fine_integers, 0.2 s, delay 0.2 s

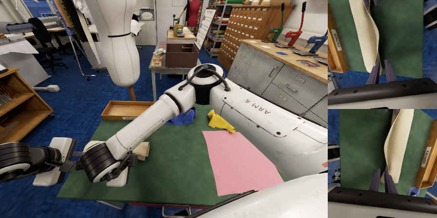R 372 41 818, 36 -13 -92, 87 -31 38, 15. L 434 231 820, 37 -13 -92, -87 31 -39, 18. Base. Head -17 43. Camera 149 -25 1298, 70 -22 -68, -30 -95 0
37182,4067,81845,22860,16191,3168,1536,43415,23084,81977,-16552,23467,-4822,1823,0,0,0,-3012,7518

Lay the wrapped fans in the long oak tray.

35633,4565,81958,23109,16368,2893,2536,42061,23679,82084,-16688,23859,-4313,2523,-7,1,-3,-3017,7524
